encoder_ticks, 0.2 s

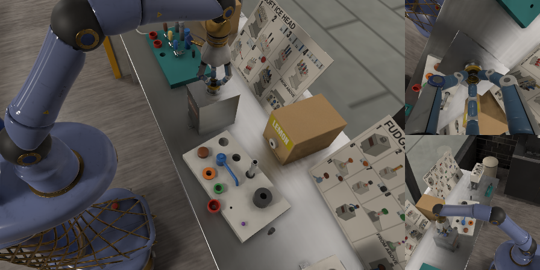R joints -8 36 3 71 -1 74 1, 594 97 217, -1 1 -100, 99 17 -1, 22, tips 0 -18 146, 17 10 146, -16 10 146. Torso joints 585. Camera 343 -461 847, 19 50 -84, 94 -34 1
1954,2454,2081,2859,2035,2887,2060,22,0,-18,146,17,10,146,-16,10,146,585

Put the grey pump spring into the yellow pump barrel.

1955,2454,2083,2858,2034,2888,2055,23,0,-19,146,18,10,146,-18,10,146,585
